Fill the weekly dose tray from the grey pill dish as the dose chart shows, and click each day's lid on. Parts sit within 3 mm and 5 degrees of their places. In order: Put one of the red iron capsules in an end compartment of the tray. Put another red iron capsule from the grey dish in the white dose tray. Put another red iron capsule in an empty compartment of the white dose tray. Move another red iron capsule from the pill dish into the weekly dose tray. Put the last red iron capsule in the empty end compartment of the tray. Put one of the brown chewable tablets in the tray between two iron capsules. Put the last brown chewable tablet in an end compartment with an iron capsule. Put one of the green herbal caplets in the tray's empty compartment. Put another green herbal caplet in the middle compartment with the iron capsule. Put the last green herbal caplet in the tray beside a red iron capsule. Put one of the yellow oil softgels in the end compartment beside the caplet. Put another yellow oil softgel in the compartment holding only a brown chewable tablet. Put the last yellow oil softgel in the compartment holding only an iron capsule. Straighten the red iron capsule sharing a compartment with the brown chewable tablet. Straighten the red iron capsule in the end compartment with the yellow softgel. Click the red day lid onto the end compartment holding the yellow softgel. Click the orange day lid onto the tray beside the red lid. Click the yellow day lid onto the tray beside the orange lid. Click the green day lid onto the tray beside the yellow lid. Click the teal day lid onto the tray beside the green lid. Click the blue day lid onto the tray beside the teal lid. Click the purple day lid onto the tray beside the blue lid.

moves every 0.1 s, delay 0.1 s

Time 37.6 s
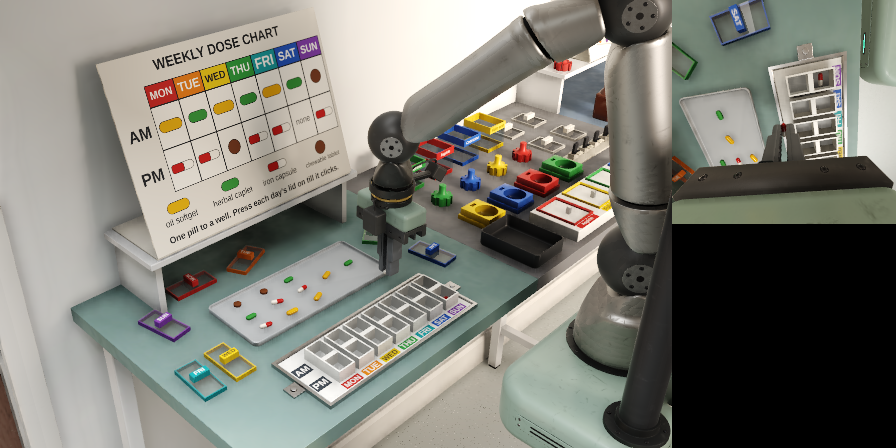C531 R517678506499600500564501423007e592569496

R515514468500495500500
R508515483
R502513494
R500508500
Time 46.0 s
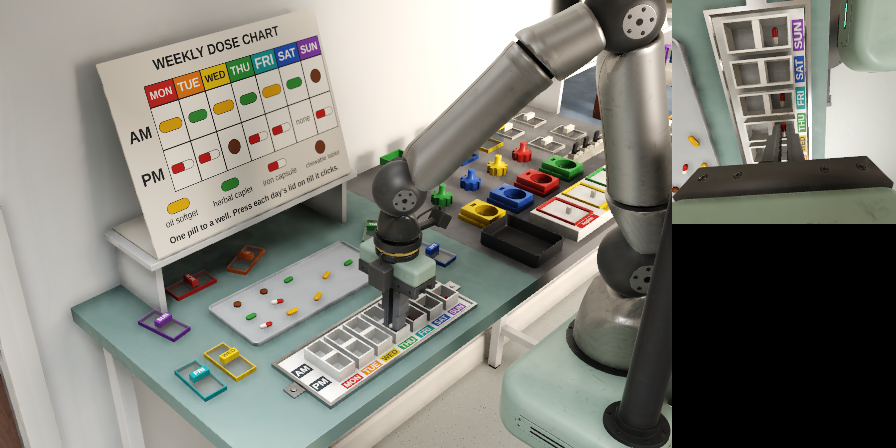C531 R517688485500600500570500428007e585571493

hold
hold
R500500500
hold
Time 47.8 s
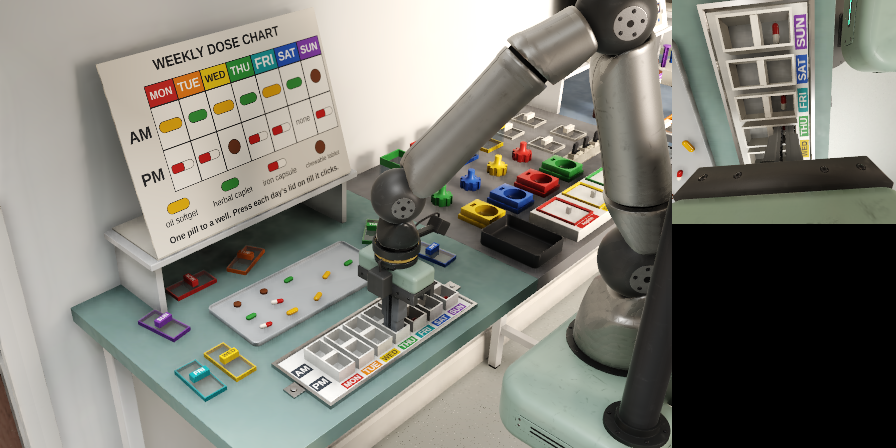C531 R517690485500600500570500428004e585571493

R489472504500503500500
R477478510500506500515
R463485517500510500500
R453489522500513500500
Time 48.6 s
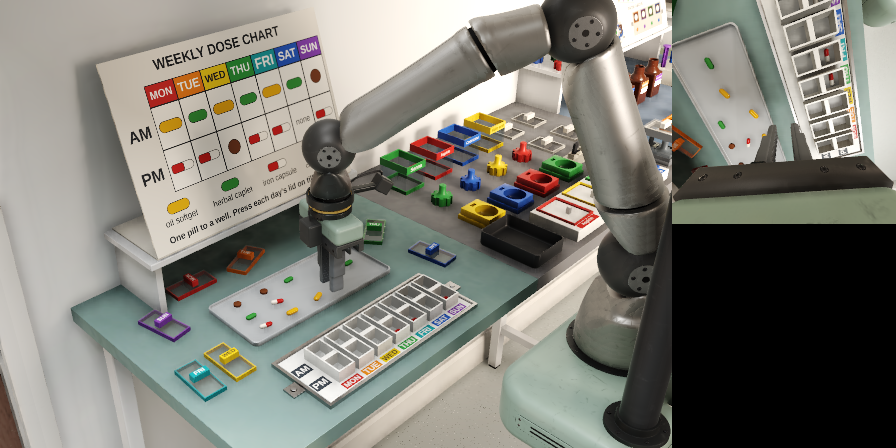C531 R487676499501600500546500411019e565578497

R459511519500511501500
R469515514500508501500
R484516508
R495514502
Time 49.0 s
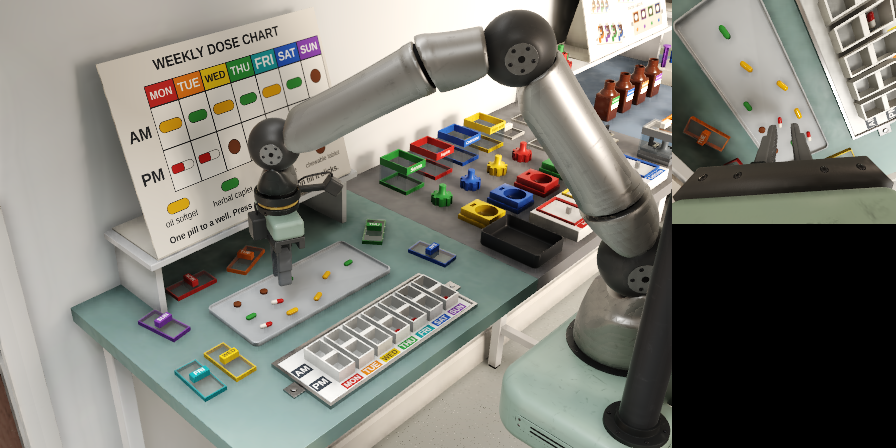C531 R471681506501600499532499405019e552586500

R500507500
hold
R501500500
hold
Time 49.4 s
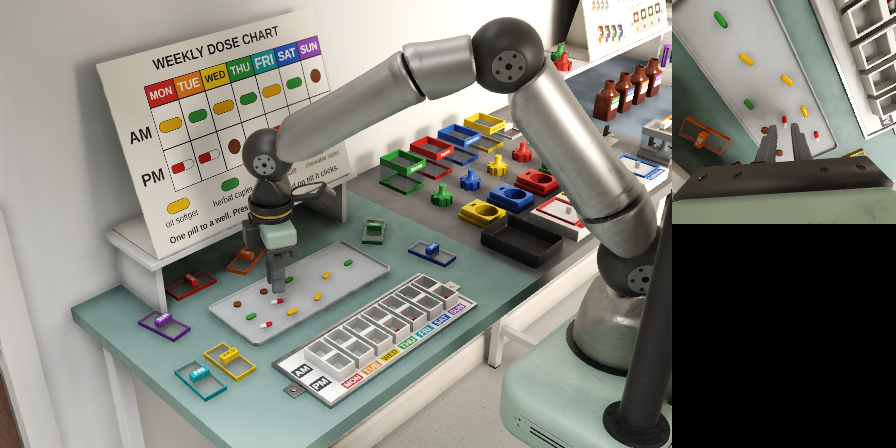C531 R471684507500600500533500405019e552586500

R500502499
R499510499500499500500
R500517499500498500500
R500517500500498500500
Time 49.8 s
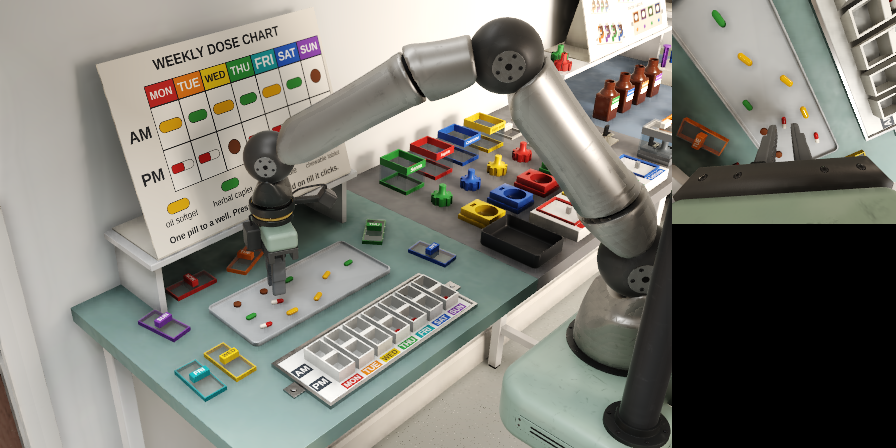C531 R471687506500600500533500406019e550587500

R500512500
R500506500
R500503500
R500501500
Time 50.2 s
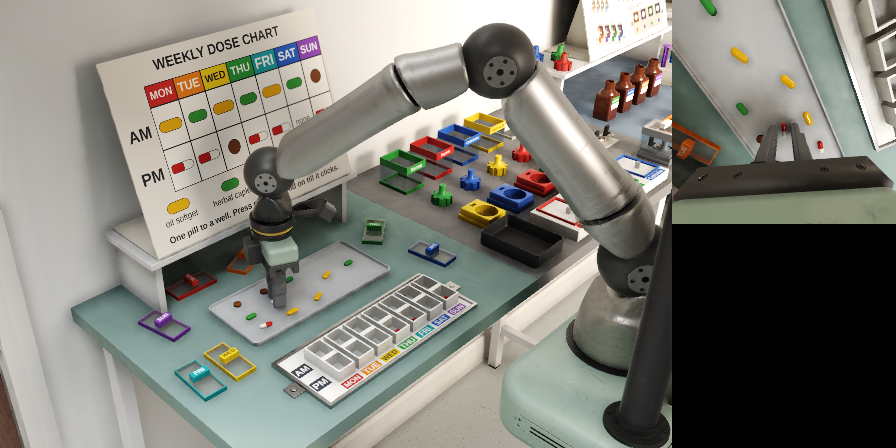C531 R471691506500600500535500406019e549588500

hold
R500500500500500500488
R500500500
hold
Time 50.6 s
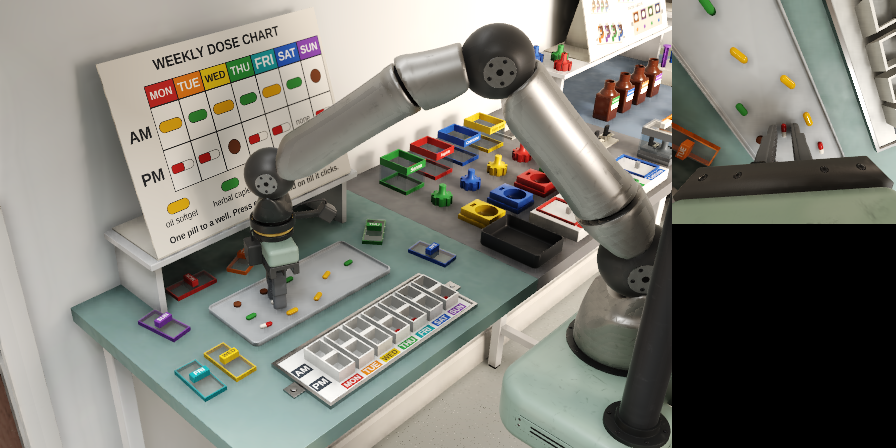C531 R471691506500600500535500406007e549588500

hold
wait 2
R500493500
R501485498
R507479492500497500500
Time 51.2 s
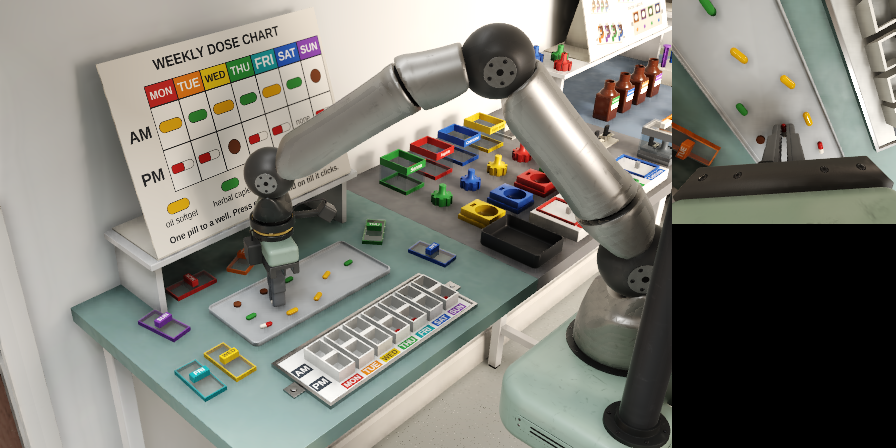C531 R471690506500600500535500406007e549588500

R515478484500494500500
R525480473500491500500
R532485465500488500500
R536489461500486500500
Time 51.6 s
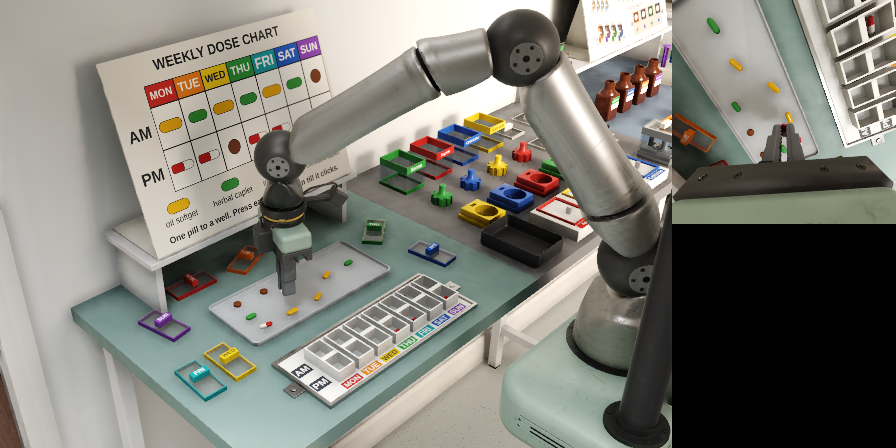C531 R479680497500600500545500411007e561580496

R536493460500486500500
R537498460500486500500
R536502462500487499500
R530508468500489499500
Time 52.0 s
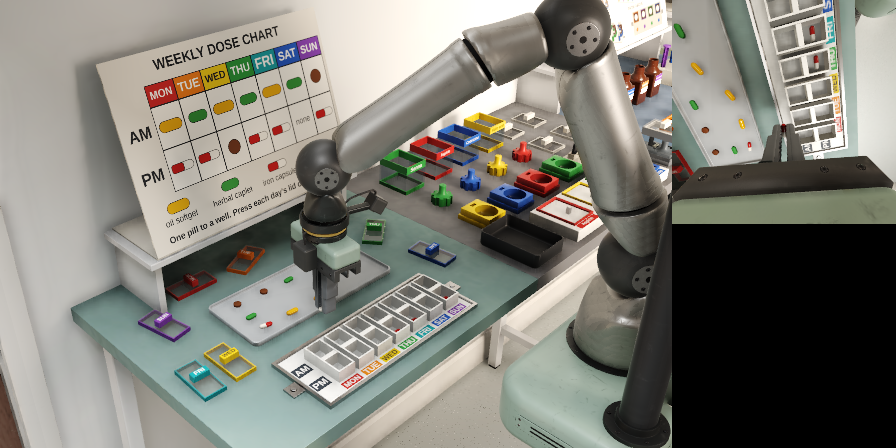C531 R495678480499600500563500422007e574574491

R521513477500493500500
R511515488500497500500
R504513495
R500508499
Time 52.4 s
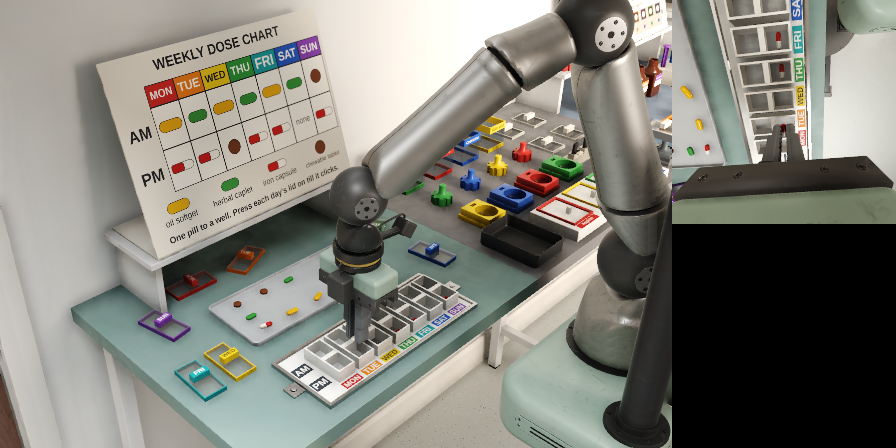C531 R503684471500600500569500428007e575574489

hold
hold
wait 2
R500501500
R500503500
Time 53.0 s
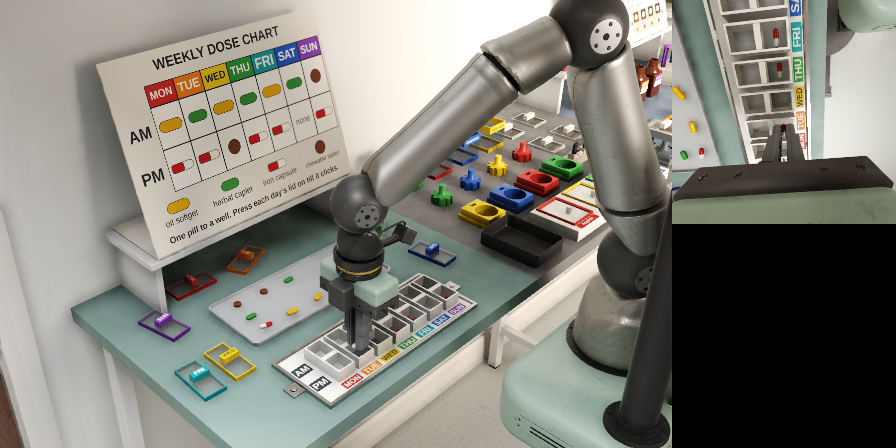C531 R502685471500600500569500428007e574574489

R500507500
R500509500
R499510501
R499509501
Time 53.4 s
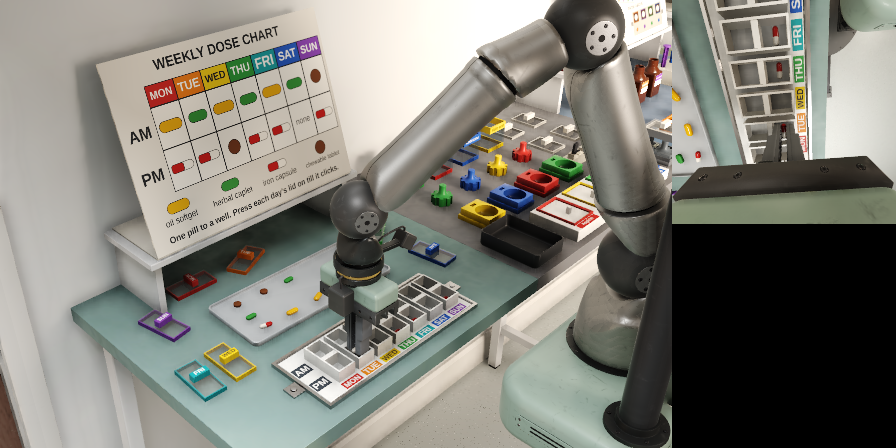C531 R502688471500600500569500428007e572575489

R499506501
R500502500
hold
hold
R500500500500500500505
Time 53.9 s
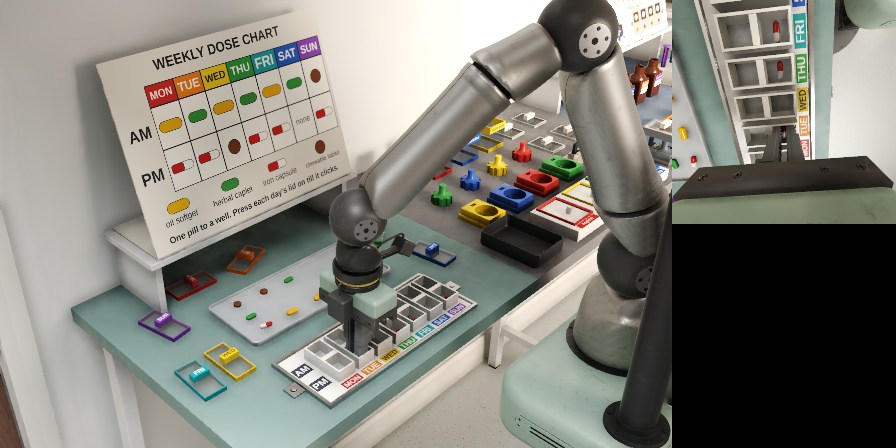C531 R502690471500600500569500428007e571575489

hold
hold
hold
hold
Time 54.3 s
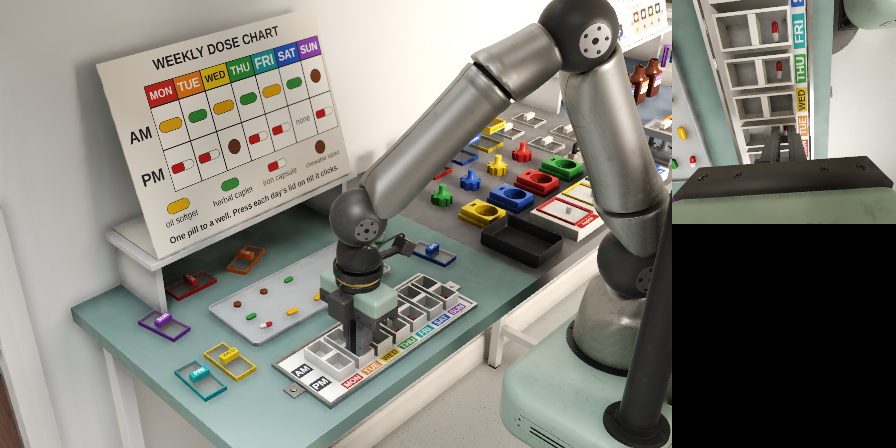C531 R502690471500600500569500428010e571575489

hold
R499500501500500500497
hold
hold
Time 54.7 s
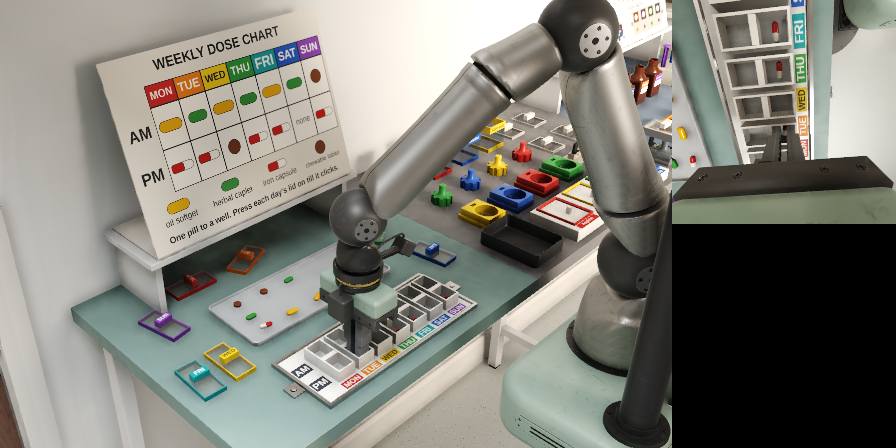C531 R502690471500600500569500428004e571575489

hold
hold
R500487500
R498474501
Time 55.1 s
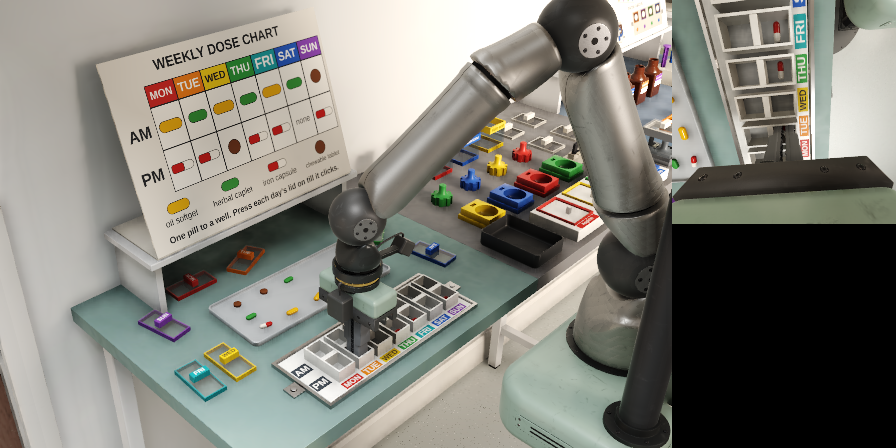C531 R502690471500600500569500428004e572575489

R489471506500502500500
R477476512500504500515
R463484520500507500500
R452490526500509500500
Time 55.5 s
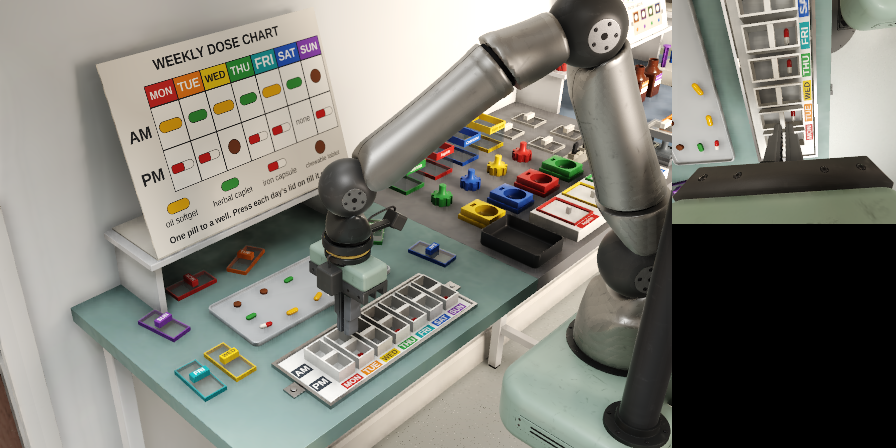C531 R497679474500600500567500426014e573574490

R447497530500510500500
R449502528500510500500e460522511
R458510524500509500500
R469516518500506500500
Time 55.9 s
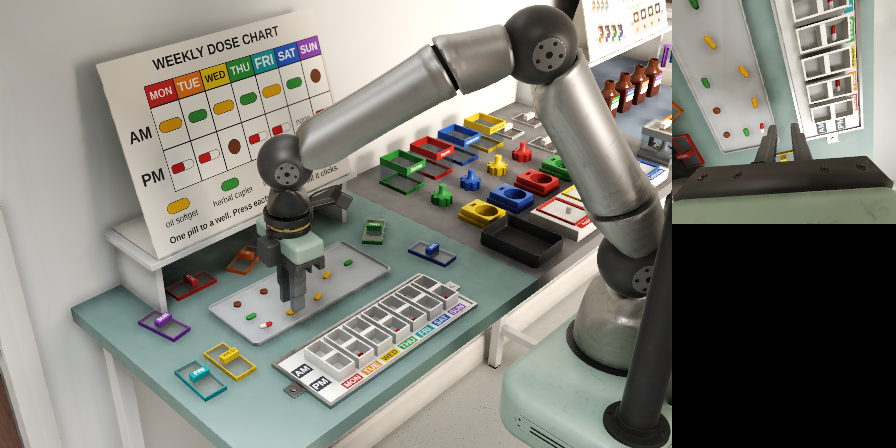C531 R476677486500600500556500417019e558582494

R484516508
R495514502500501501500
R500508500
hold
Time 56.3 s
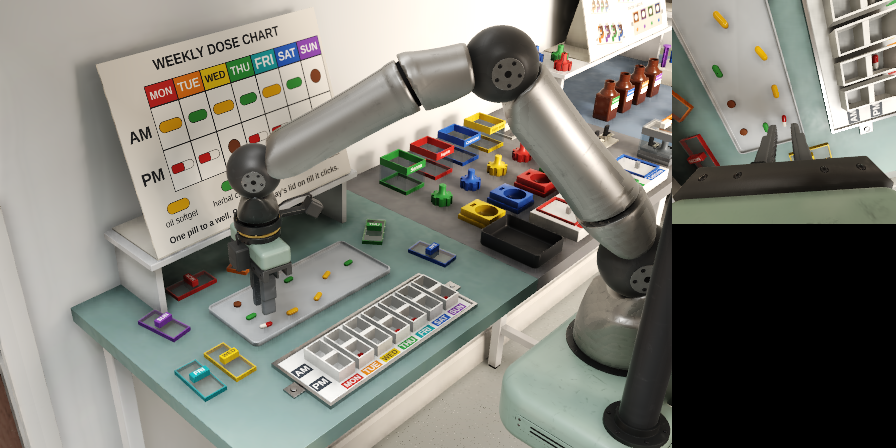C531 R467684491501600500551499414019e549588495

hold
hold
R500509499500498500500
R500518499500496500500
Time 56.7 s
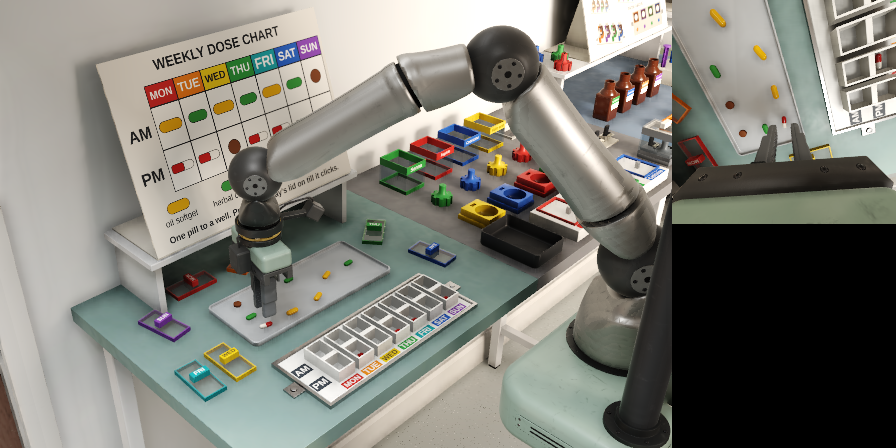C531 R467685491500600500552500414019e549588495

R500518499
R500512500
R500506500
R500503500
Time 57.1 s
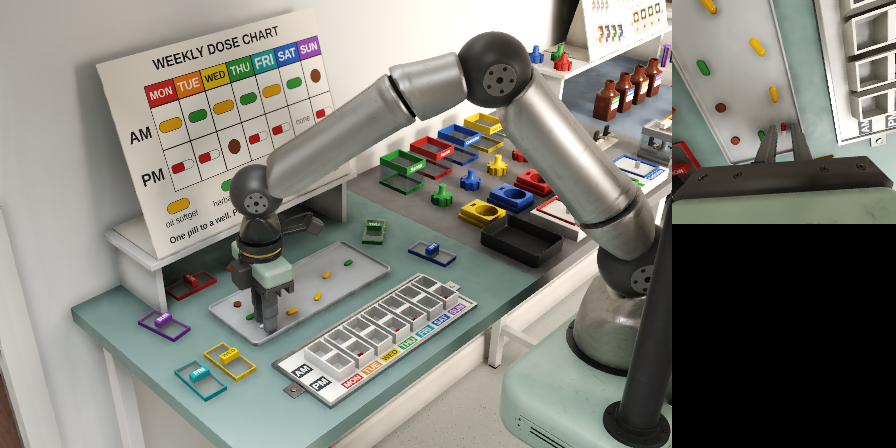C531 R467691491500600500554500416019e547590496

R500501500
hold
R500500500500499500488
hold
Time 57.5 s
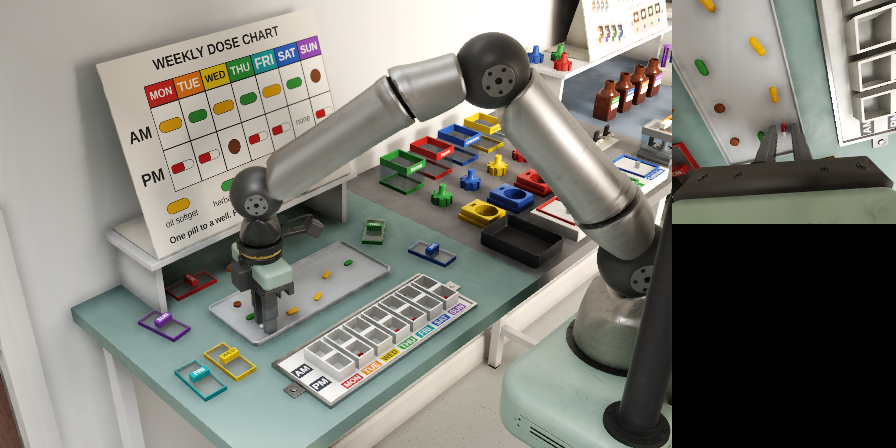C531 R467691491500600500554500416019e547590496

hold
hold
hold
hold
R500492500
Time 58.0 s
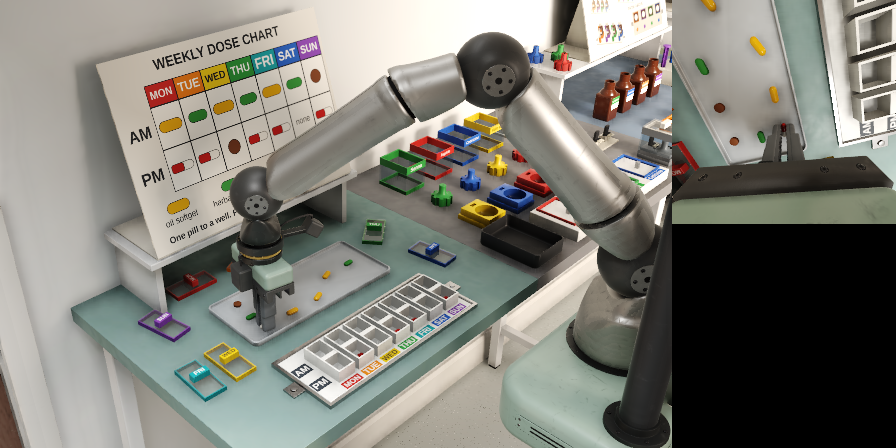C531 R467691491500600500554500416007e547590496

R501485499
R508478493500499500500
R517476484500497500500
R528478472500494500500
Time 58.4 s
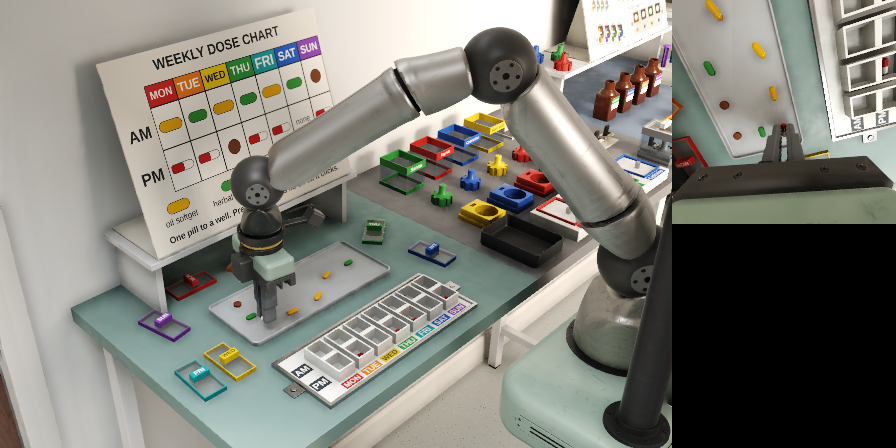C531 R469686490500600500555500416007e550588495

R538484464500492500500
R543491460500491500500
R542497461500491500500
R535507467500493499500
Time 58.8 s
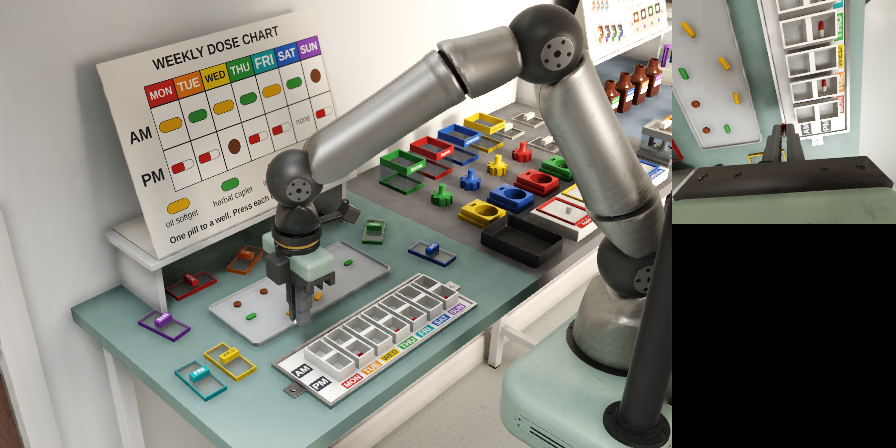C531 R486678473500600500565500424007e566577489

R526514476500495499500
R513516488
R504513496
R500508500500500500500
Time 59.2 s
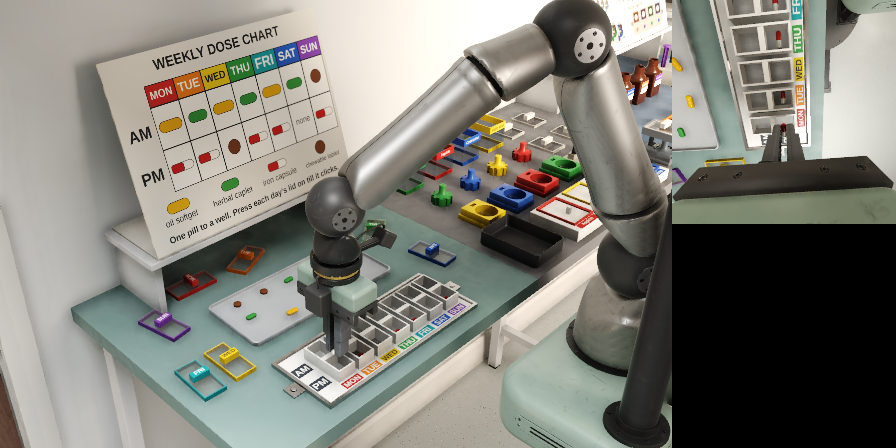C531 R495683464500600500570500428007e568576487

hold
hold
hold
R499501500
R499502499
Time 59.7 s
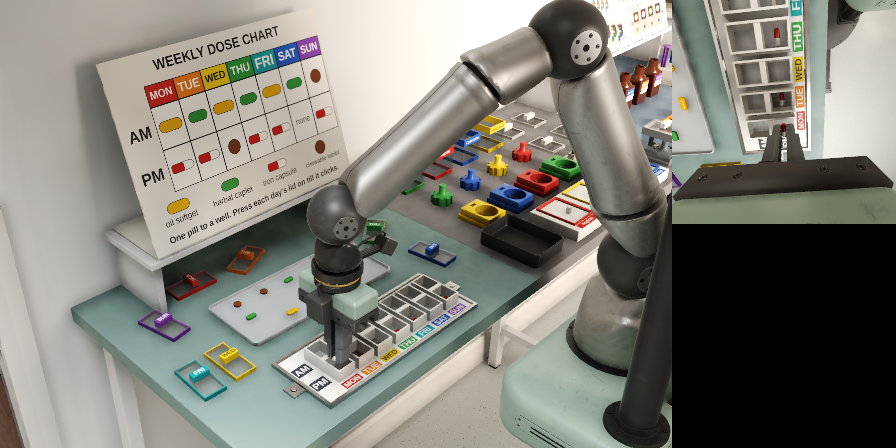C531 R495685464500600500570500428007e567577487

R500506499
R500509500
R500511501
R500510501
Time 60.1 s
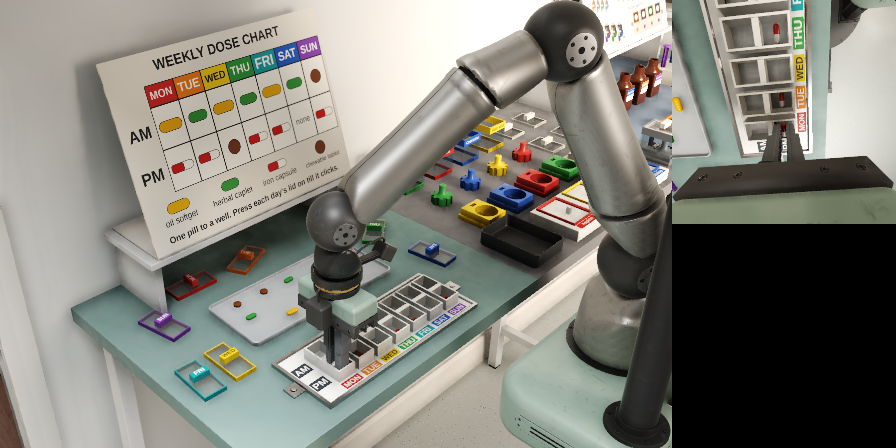C531 R495689464500600500570500428007e565578487

hold
R500501500
R500500500
hold
R500500500500500500505
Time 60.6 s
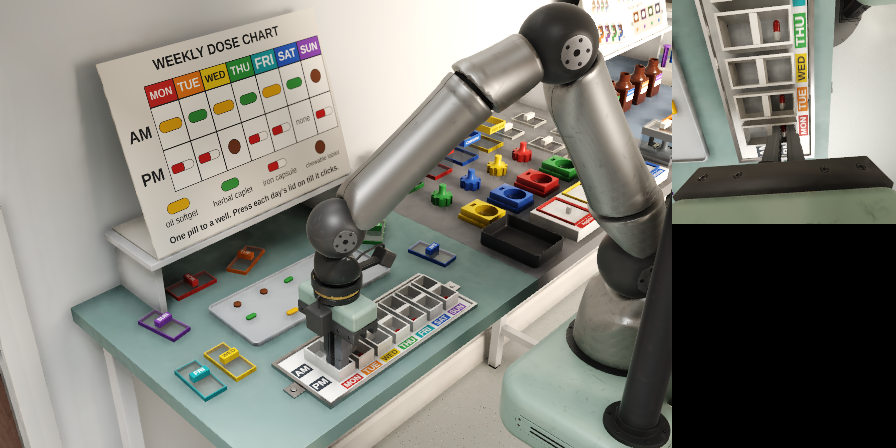C531 R495690464500600500570500428007e565578487

hold
hold
hold
hold
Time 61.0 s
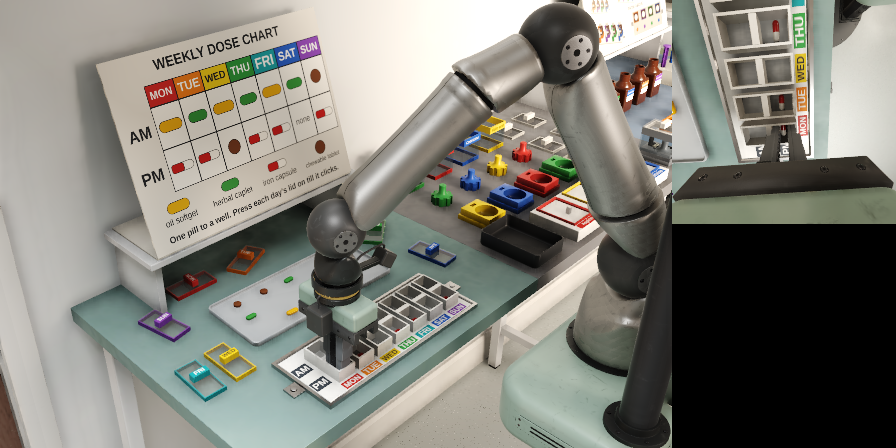C531 R495690464500600500570500428010e565578487

hold
R499500501500500500497
hold
hold
hold
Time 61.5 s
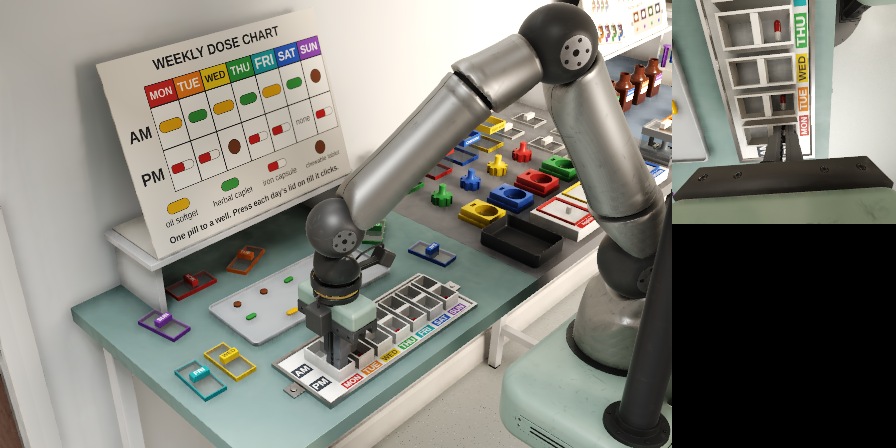C531 R495690464500600500570500428004e565578487

hold
hold
R500486500
R498474501500499500500
R490472509501493500500
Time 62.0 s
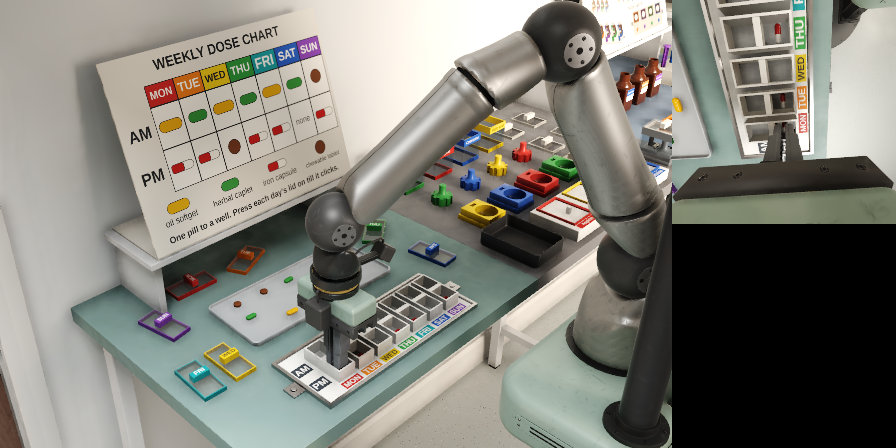C531 R495684464500600500570500429004e567577487

R479478520501486499520
R468485532502477498500
R459490540503470498500
R455495543504465498500e469518519
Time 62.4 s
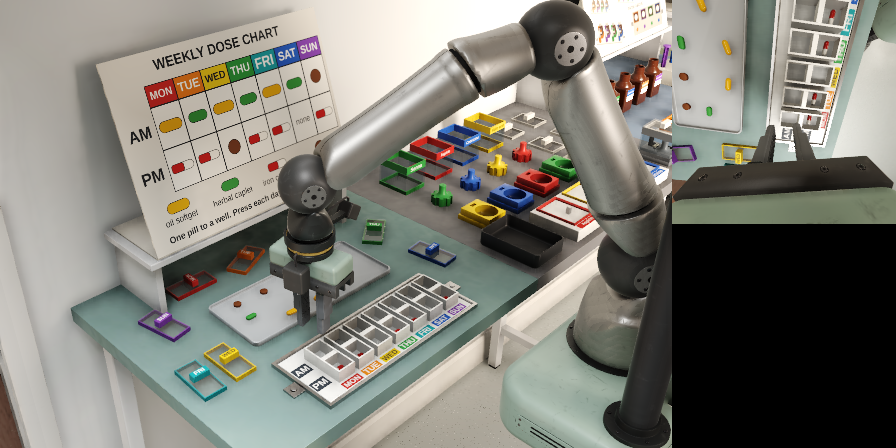C531 R484677475502600503586500450024e564578490

R455497544504463499500
R455501544504464500500
R456505542504466500500
R463511536504473501500
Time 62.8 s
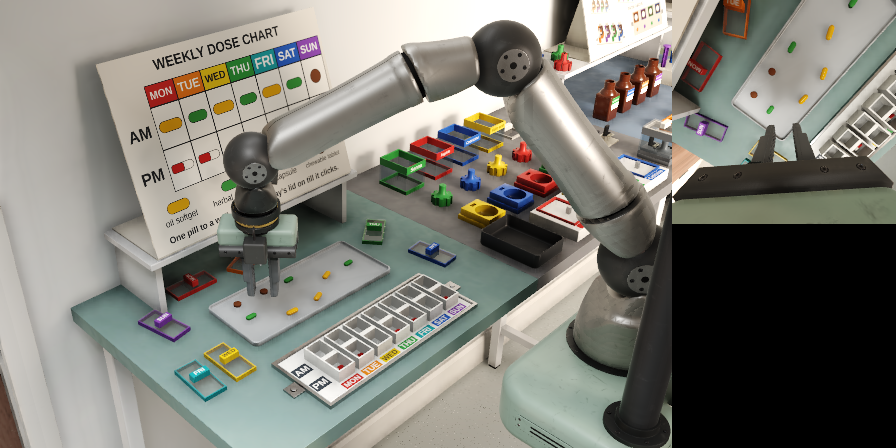C531 R462677496500600510600500507024e547590500

R473516527503482501500
R486516515501490501500
R495513506
R500507501
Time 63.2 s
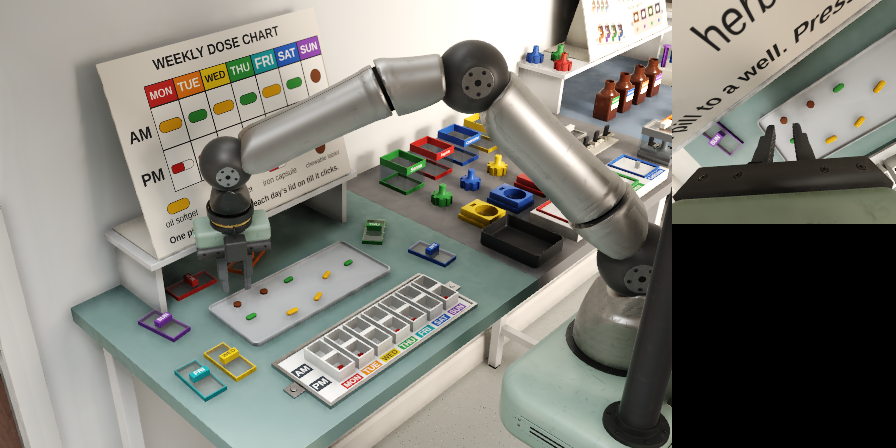C531 R455683504497599511597500525024e542595504

hold
hold
hold
R500509500
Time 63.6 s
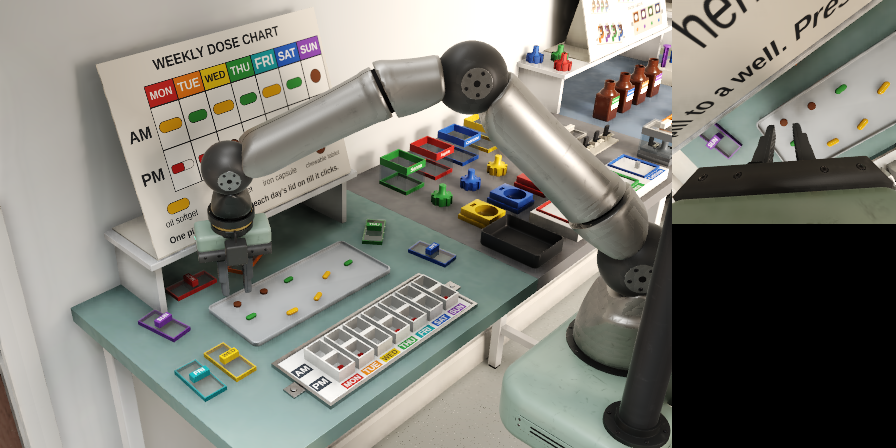C531 R455684504497599512597500525024e542595504

R499518501
R499518502
R499512501
R500506501
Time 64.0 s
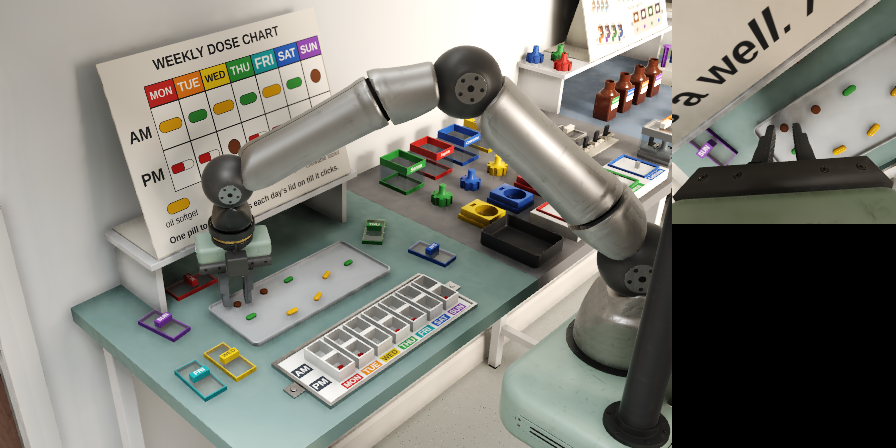C531 R454691505497599512597500525024e540598504

R500503500
hold
R500500500500500500497
R500500500500500500496
hold
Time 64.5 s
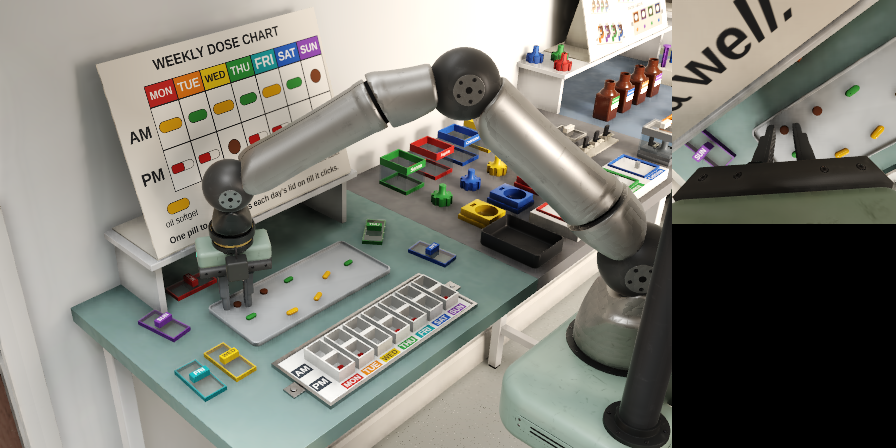C531 R454691505497599512597500525020e539598504

R500500500500500500497
hold
R500500500500500500497
hold
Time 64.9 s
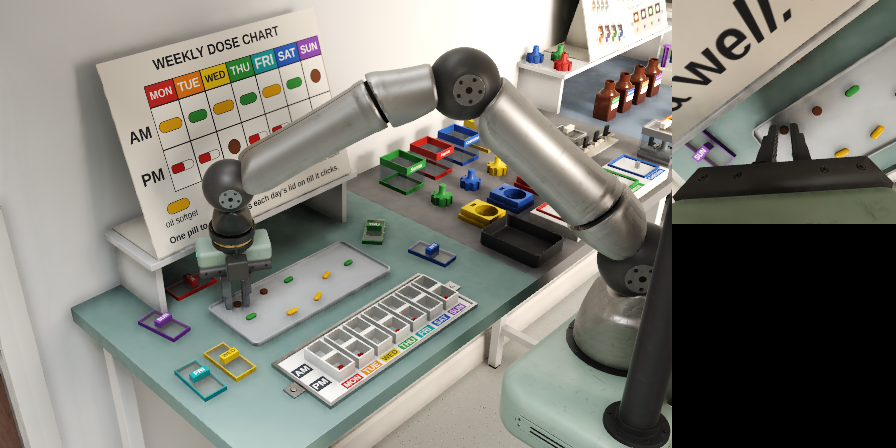C531 R454691505497599512597500525014e539598504

R500500500500500500497
hold
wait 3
R500493500
R501485499500501500500
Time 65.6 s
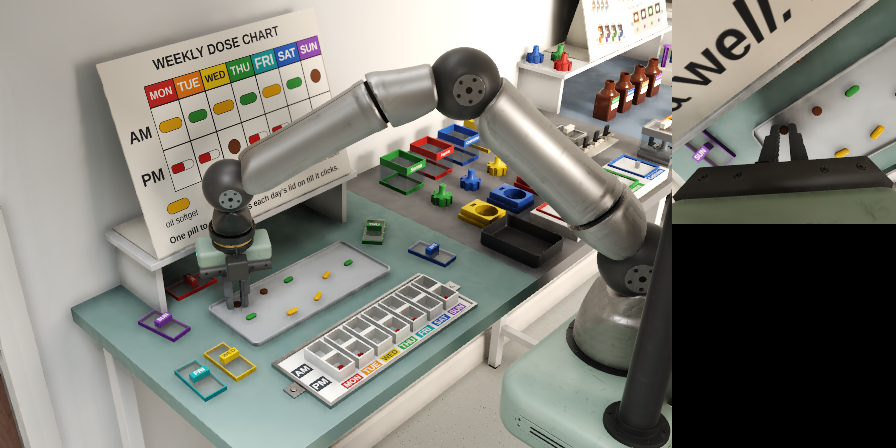C531 R454691505497599512597500525012e539598504

R510480495500505500500
R521479490500511500500
R534480484500518500500
R544484479500524499500
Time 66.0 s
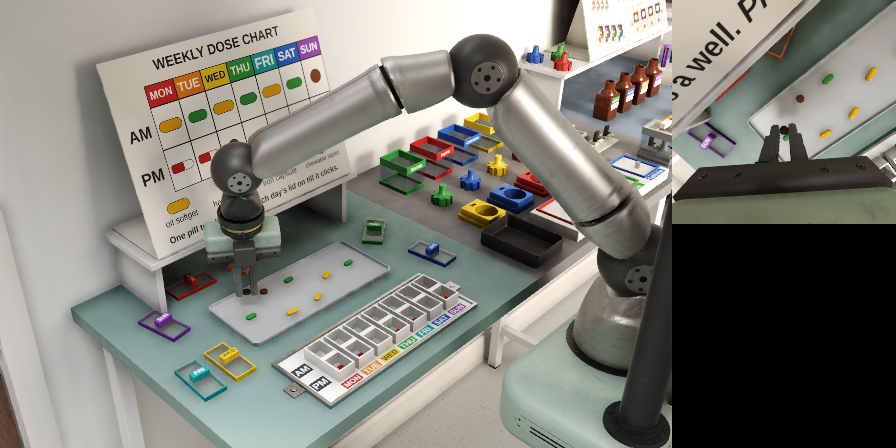C531 R463682501498599512600501509012e548590501

R549489476500527499500
R550492476500529500500e534477488
R551494476500531500500
R551497476500530499500
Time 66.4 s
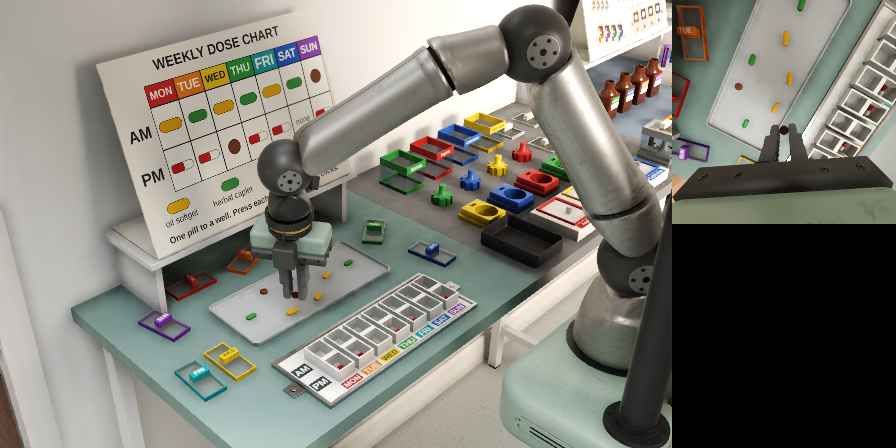C531 R485678490503599511594501465012e563579495

R550500476500528499500
R549503477500526499500
R541508480500521499500
R530512485500514499500
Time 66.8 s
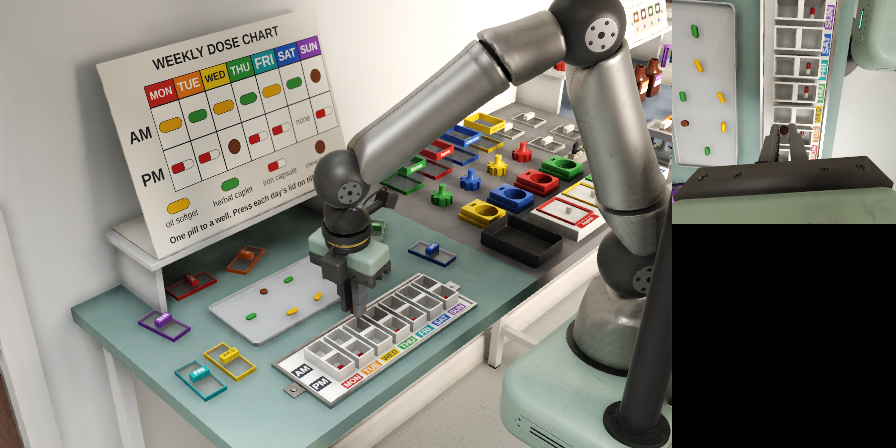C531 R505679480508599509574500433012e576573491

R516514492500507500500
R506513498
R500508500
hold
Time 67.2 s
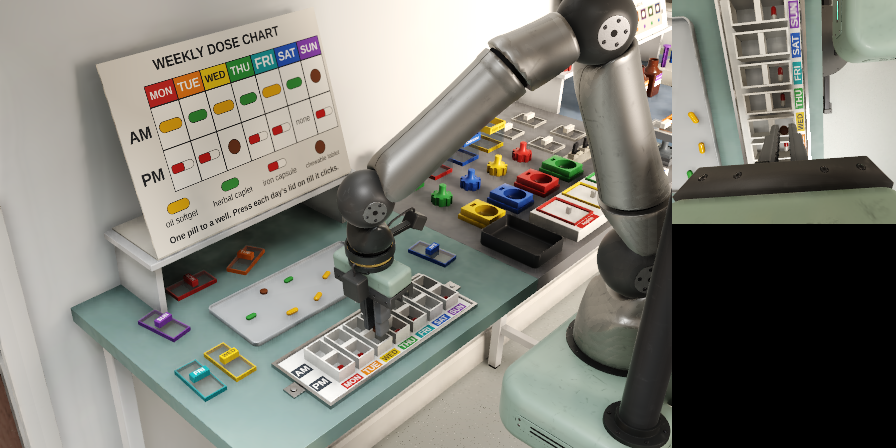C531 R510684478509599509570500428012e577573490

hold
hold
R500502500
R500504501
R500505501500501500500
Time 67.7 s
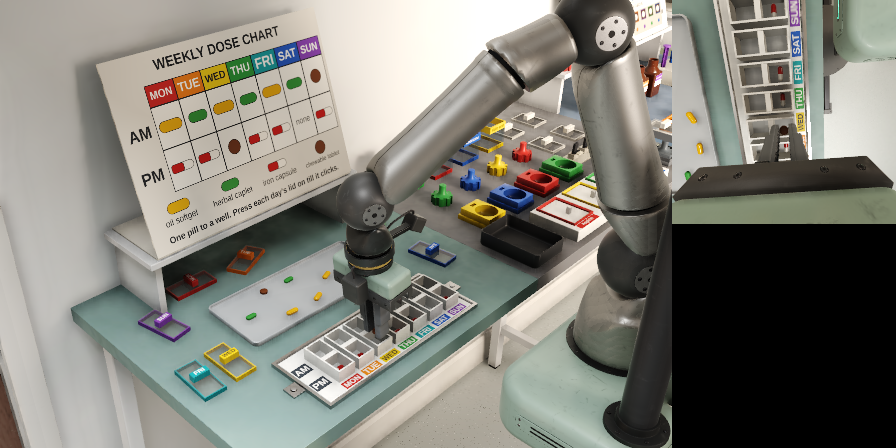C531 R510685478509599509570500429012e576573490

R500504500
hold
hold
hold
R500500500500500500505
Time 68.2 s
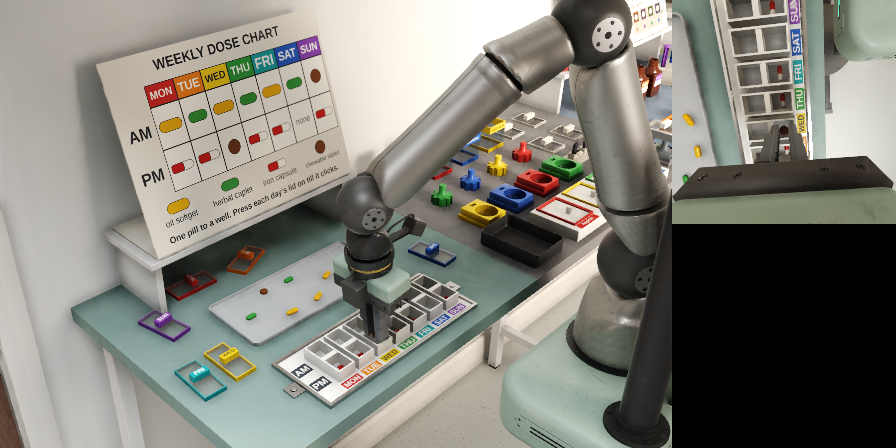C531 R510686478509599509569500428012e575574490

hold
hold
hold
hold
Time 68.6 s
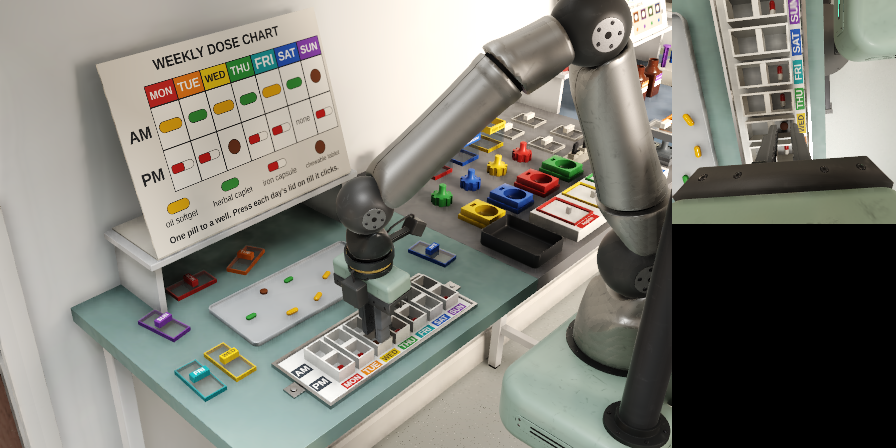C531 R510686478509599509569500428017e575574490

hold
R500494500
R498488501500498500500
R489483508500493500500
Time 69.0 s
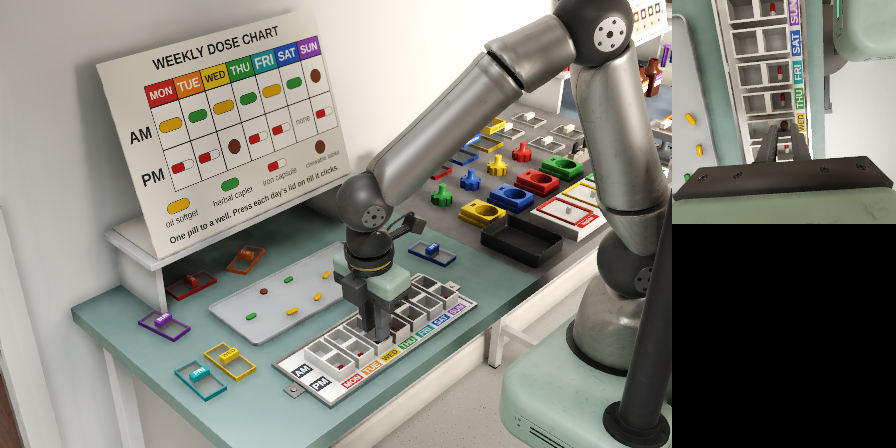C531 R509683478508599509570500429017e576573490

R477482517500486500507
R463485528500477500500
R454489535500470500500
R450494538500465500500
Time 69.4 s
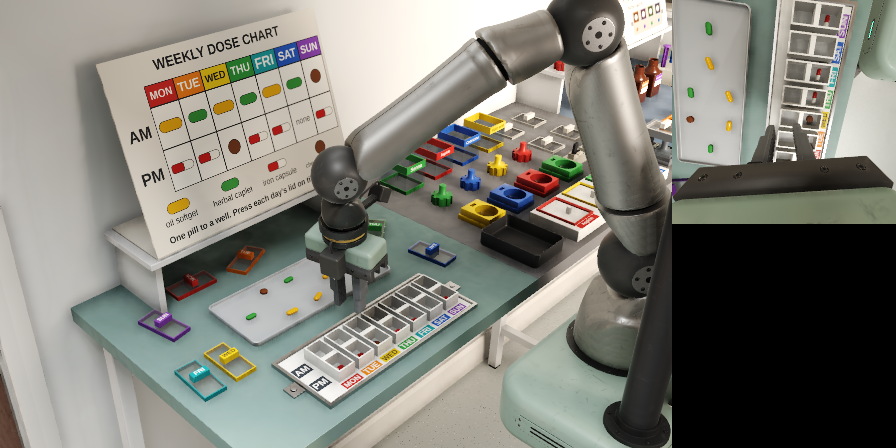C531 R495677489505599511589500455024e570575494

R450498538500463500500
R450502538500464500500
R452505537500466500500
R460510531500473501500
